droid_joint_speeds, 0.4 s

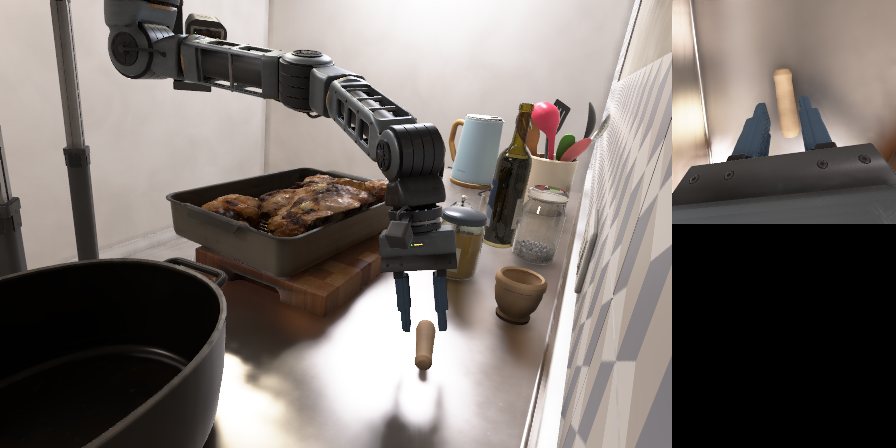R joints 33 87 102 51 91 63 30, 720 -658 51, 12 -26 -96, -88 42 -23, 36. Torso joints 379. Camera 447 -1121 360, 27 90 -33, 96 -25 8

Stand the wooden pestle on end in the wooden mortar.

[0.12, -0.11, -0.01, -0.27, -0.03, -0.05, 0.21, 0.62, 0.000]
